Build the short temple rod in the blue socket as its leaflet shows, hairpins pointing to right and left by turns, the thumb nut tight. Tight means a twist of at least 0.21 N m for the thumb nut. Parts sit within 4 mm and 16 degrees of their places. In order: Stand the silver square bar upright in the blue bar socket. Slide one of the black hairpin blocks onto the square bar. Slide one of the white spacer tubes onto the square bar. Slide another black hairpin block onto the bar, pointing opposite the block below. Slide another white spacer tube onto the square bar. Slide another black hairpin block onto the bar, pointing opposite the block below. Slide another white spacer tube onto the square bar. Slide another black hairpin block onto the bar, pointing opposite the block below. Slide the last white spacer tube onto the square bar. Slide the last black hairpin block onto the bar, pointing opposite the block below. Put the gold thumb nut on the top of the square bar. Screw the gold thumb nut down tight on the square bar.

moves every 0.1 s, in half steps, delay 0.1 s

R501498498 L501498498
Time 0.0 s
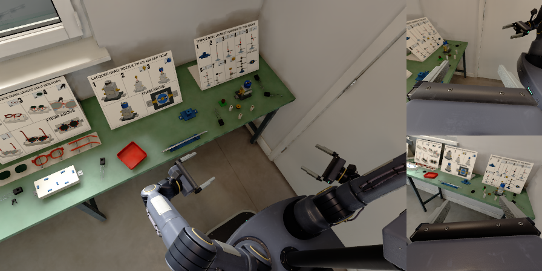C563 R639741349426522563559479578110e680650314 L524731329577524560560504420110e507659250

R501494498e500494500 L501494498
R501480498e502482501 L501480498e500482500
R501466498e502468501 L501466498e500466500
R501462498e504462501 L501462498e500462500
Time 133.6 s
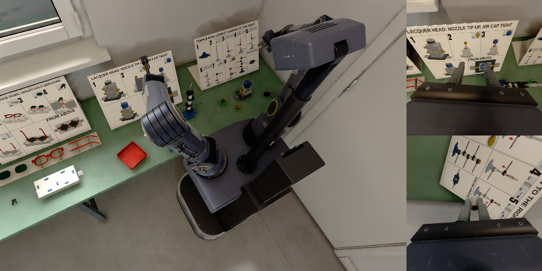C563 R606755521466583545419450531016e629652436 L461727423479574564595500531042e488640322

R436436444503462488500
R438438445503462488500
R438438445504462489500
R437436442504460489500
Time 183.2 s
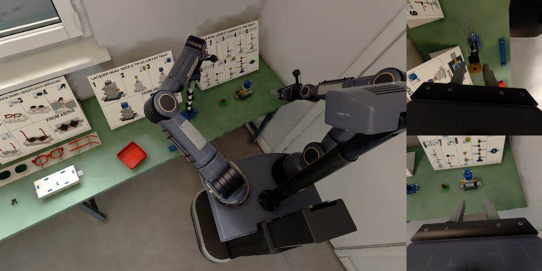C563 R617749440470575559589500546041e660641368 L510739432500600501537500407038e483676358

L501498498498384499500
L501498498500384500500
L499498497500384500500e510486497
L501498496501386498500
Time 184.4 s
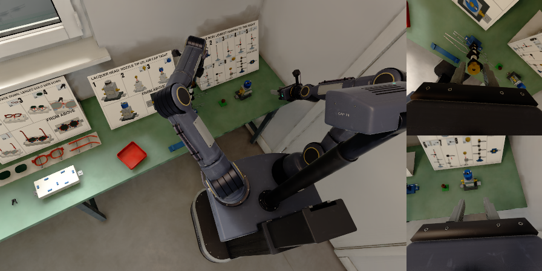C563 R617749440470575559589500546041e660641368 L510739432501600500530500595038e493664357

L499498497500382500500
L501498498500384500500
L501498498500384500500
L501498498500386500500
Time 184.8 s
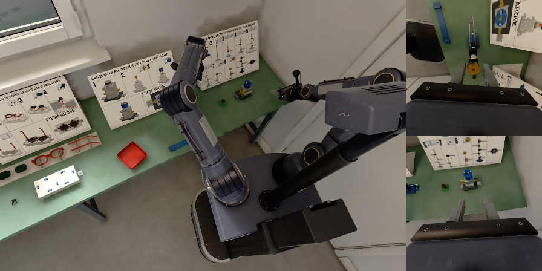C563 R617749440470575559589500546041e660641368 L510739432500600500450500586038e498660357

L501498496500410500500
L499498497500456500500
L501498498501486498500
hold
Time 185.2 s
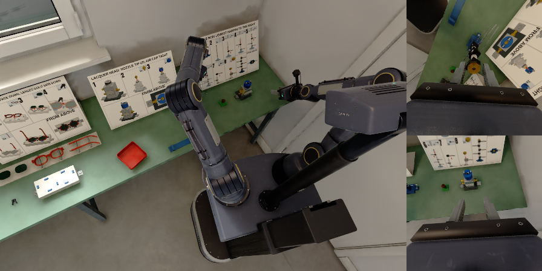C563 R617749440470575559589500546041e660641368 L510739432500600500414500550038e500658357

L501500498500500500462
hold
hold
hold
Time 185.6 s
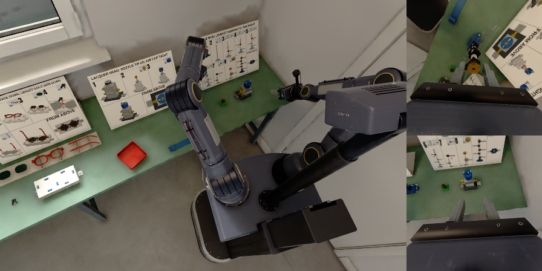C563 R617749440470575559589500546041e660641368 L510739432500600500413500550030e500659357

hold
hold
L499498497500526500500
L499498497500570500500
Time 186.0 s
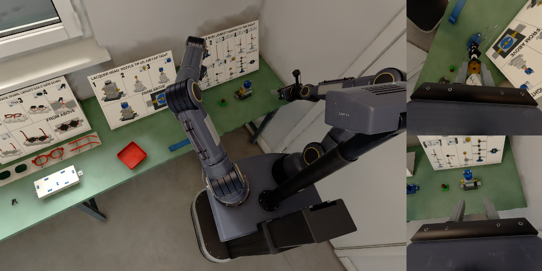C563 R617749440470575559589500546041e660641368 L510739432500600500414500551026e499659357

L499498497500602500500
L501498498502614501500e473520502
L501498498501614503500
L501498498501618503500
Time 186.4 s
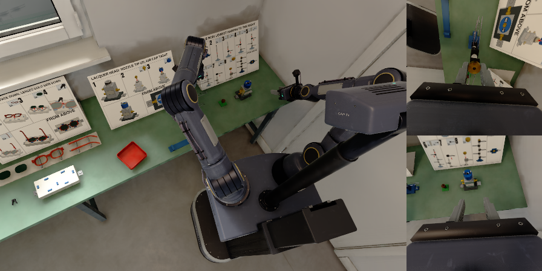C563 R617749440470575559589500546041e661641368 L510739432501600500468500595026e495662357

L501498498502616501500
L499498497502614501500
L499498497502618501500
L500498500502616501500
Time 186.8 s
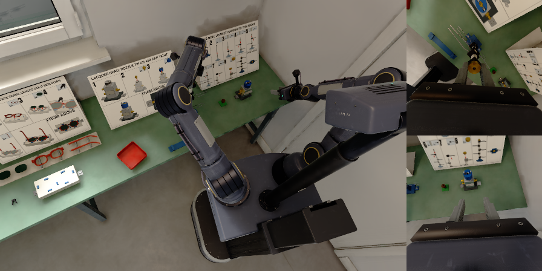C563 R617749440470575559589500546041e661641368 L510739432501600500547500588026e491666357

L500498500502616501500
L501498498502618501500
L501498498502616501500
L501498498502614501500
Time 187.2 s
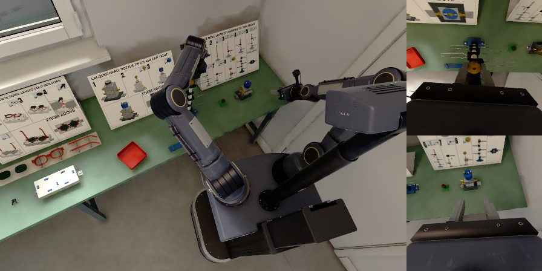C563 R617749440470575559589500546041e661641368 L510739432501600500597499525026e488670357

L501498498502614501500
L501498498502616501500
L501498498502616501500e483528504
L498498499502614501500
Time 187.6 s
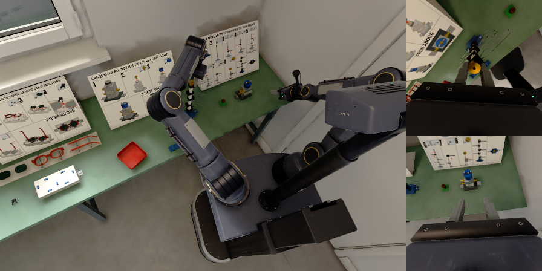C563 R617749440470575559589500546041e660641368 L510739432501600500585499447026e484674358

L498498499502616501500
L500498500502616501500
L501498498504618501500
L501498498504618501500
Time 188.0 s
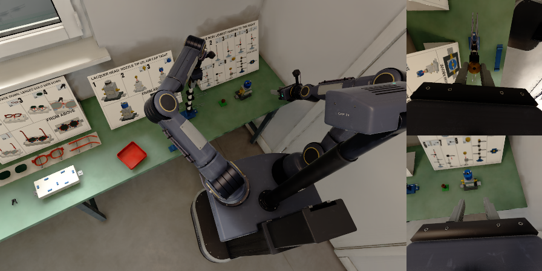C563 R617749440470575559589500546041e660641368 L510739432501600499518499402026e482679358

L501498498502618501500
L502498501502614501500
L500498500502616501500
L501498498502618501500
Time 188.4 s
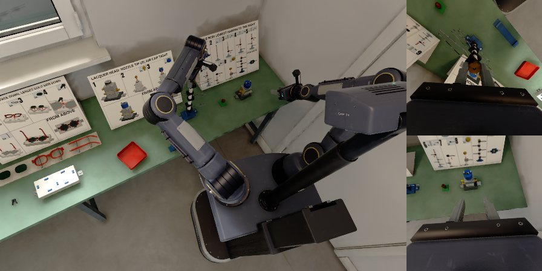C563 R617749440470575559589500546041e660641368 L510739432501600500440500420026e480682359

L501498498502616501500e490526504
L501498498502618501500
L501498498502594501500
L501498498502548501500
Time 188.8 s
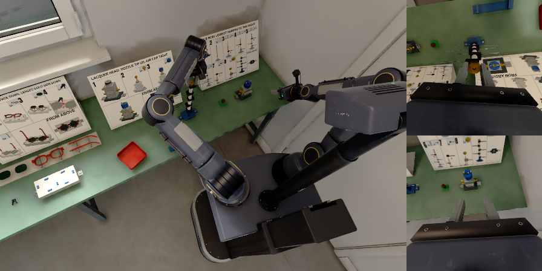C563 R617749440470575559589500546041e661641368 L510739432501600500401501488026e479687360

hold
hold
L501498498500500500515
L501498498500500500512
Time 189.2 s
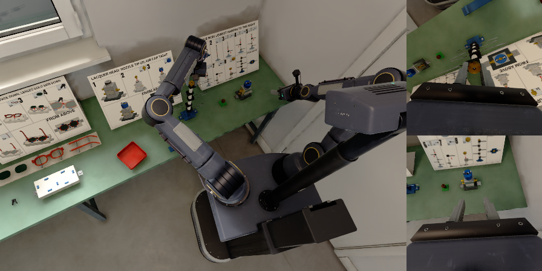C563 R617749440470575559589500546041e661641368 L510739432501600500400501500026e478687360

hold
hold
L501500498500492500500
L501500498500454500500
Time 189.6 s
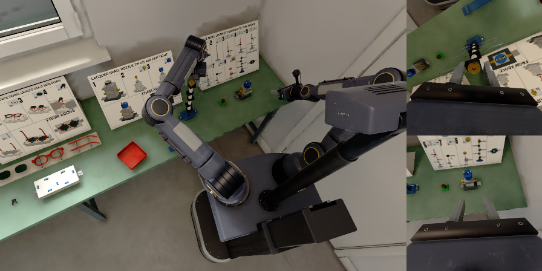C563 R617749440470575559589500546041e660641368 L510739432501600500400501500038e478687360

L501498498500412500500
L501498498500390500500
L501498498500384500500
L501498498500386500500
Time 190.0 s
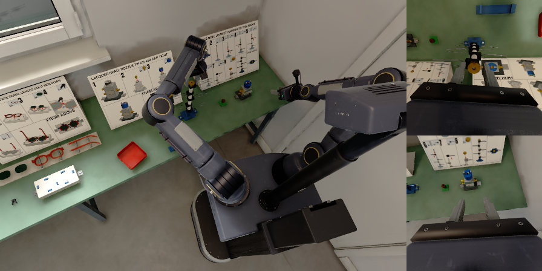C563 R617749440470575559589500546041e660641368 L510739432500600500424500435038e480683359

L501498498500384500500e507486499
L499498497501386498500
L499498497501384498500
L501498498500382500500
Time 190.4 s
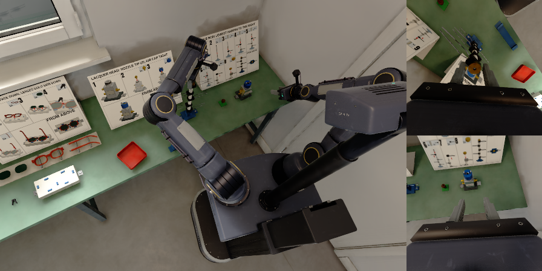C563 R617749440470575559589500546041e660641368 L510739432501600500486501401038e481679358

L503498499500384500500
L501498498500384500500
L499498497501384498500
L501498498501384498500
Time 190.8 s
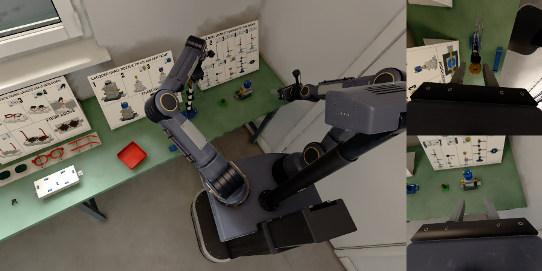C563 R617749440470575559589500546041e660641368 L510739432500600500563500423038e484675358

L501498498500384500500
L501498498498386499500
L501498498500386500500
L501498498500386500500e511488500
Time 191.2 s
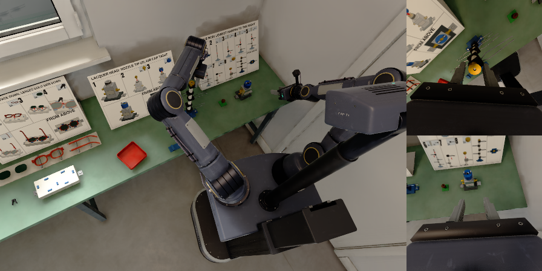C563 R617749440470575559589500546041e660641368 L510739432501600500600499493038e487670357

L501498498500384500500
L499498497500384500500
L501498498500382500500
L503498499501386498500
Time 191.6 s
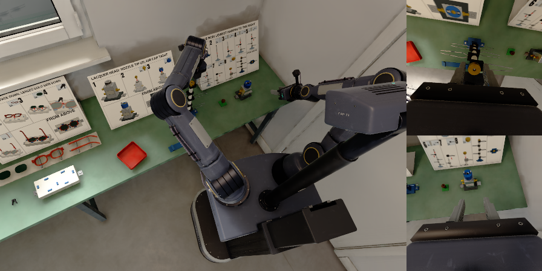C563 R617749440470575559589500546041e660641368 L510739432500600500573500568038e490667357

L501498498501384498500
L499498497500384500500
L500500496498384499500
L501498498500384500500
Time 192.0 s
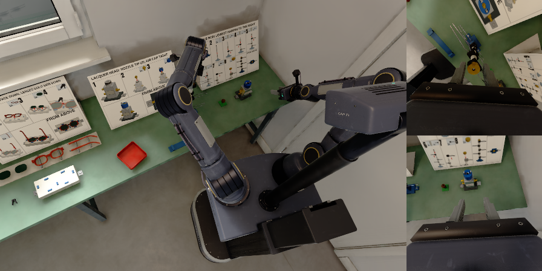C563 R617749440470575559589500546041e660641368 L510739432500600500500500600038e494663356

L501498498500384500500
L501498498500382500500
L501498498501392498500
L501498498501432498500
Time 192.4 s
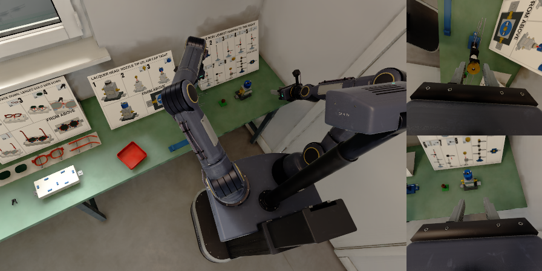C563 R617749440470575559589500546041e660641368 L510739432500600501427500568038e498659356

L501498498500470500500
hold
L501500498500500500493
hold
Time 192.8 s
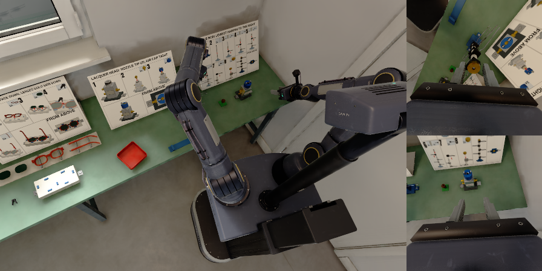C563 R617749440470575559589500546041e660641368 L510739432500600501413500550038e499659357

hold
hold
L501498498500500500493
hold
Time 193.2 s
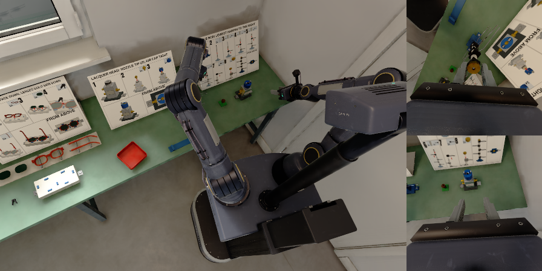C563 R617749440470575559589500546041e660641368 L510739432500600501413500550027e499659357

L499498497500500500493
hold
L499498497500508500493
L501498498500546500500
L501498498500588500500
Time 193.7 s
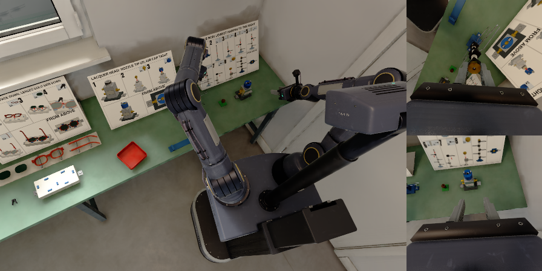C563 R617749440470575559589500546041e660641368 L510739432501600501416500554026e498659356

L501498498500610500500
L499498497502616501500
L499498497501618503500
L501498498501614503500
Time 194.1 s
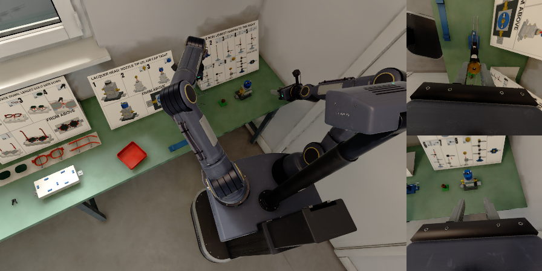C563 R617749440470575559589500546041e661641368 L510739432501600500477500597026e494662356

L501498498502616501500
L501498498502614501500e477524504
L501498498502618501500
L500498500502616501500
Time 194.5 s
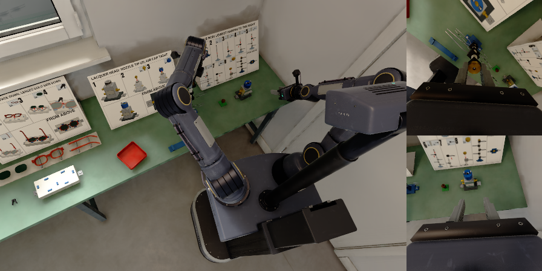C563 R617749440470575559589500546041e661641368 L510739432501600500565500576026e490667357

L500498500502616501500
L501498498502616501500
L501498498502616501500
L499498497502614501500
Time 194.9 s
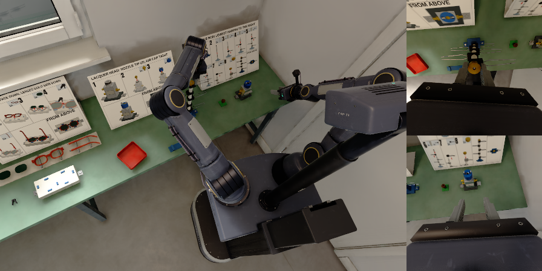C563 R617749440470575559589500546041e660641368 L510739432501600500599499514026e487671357

L499498497502612501500
L501498498501614503500
L501498498501618503500
L500498500501616503500
